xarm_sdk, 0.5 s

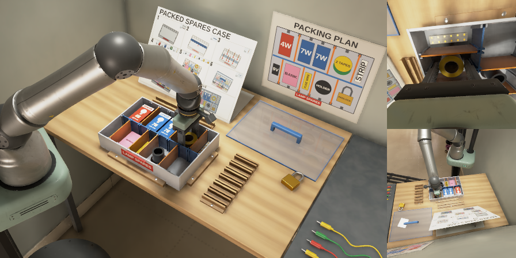R 530 -90 38, 0 0 -100, -93 -36 0, 62. Base. Camera -4 -884 1016, 41 59 -70, 83 -56 1
arm.set_servo_cartesian([529.9, -90.4, 38.1, -179.9, 0.1, -69.0])
arm.set_gripper_position(477)
base.move(0.0, 0.0, 0.0)

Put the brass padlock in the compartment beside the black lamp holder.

arm.set_servo_cartesian([530.1, -90.3, 78.4, -180.0, 0.1, -69.0])
